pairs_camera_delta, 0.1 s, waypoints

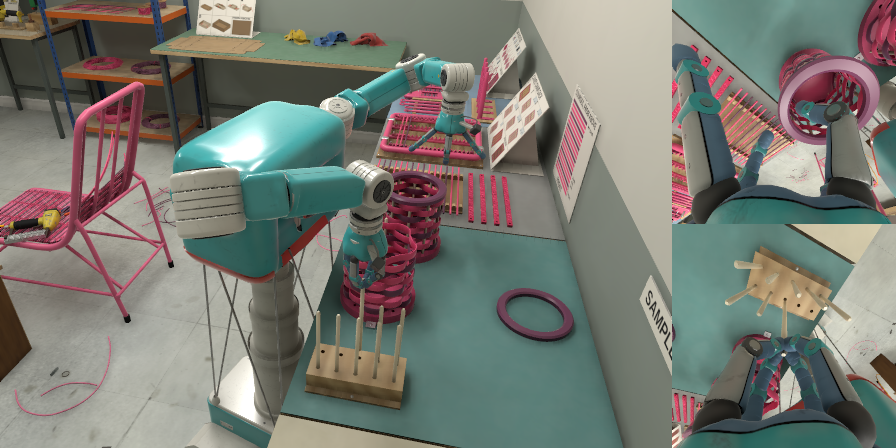R 53 111 995, 0 84 54, -83 -30 46, 1, tips 0 -6 122, 6 0 122, 0 9 123, -9 0 123. L 299 -185 1395, -1 84 54, -21 52 -83, 39, tips 0 26 123, 95 0 110, 0 -26 123, -95 0 109. Base. Camera 880, 2 -84 -54

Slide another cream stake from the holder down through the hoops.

R: position x=-17 y=-69 z=+8 rotation rx=+0.1 ry=+0.0 rz=+0.0 grip=-1 thumb thumb_x=+0 thumb_y=+19 thumb_z=-14 index index_x=-26 index_y=+0 index_z=-21 middle middle_x=+0 middle_y=-29 middle_z=-23 ring ring_x=+29 ring_y=+0 ring_z=-24 | L: position x=+0 y=-1 z=+1 rotation rx=+0.0 ry=-0.2 rz=+0.3 grip=+1 thumb thumb_x=+0 thumb_y=+1 thumb_z=+0 index index_x=+2 index_y=+0 index_z=-2 middle middle_x=+0 middle_y=+0 middle_z=+0 ring ring_x=-2 ring_y=+0 ring_z=-2 | base forward=+0 left=+0 turn_left=+0.0
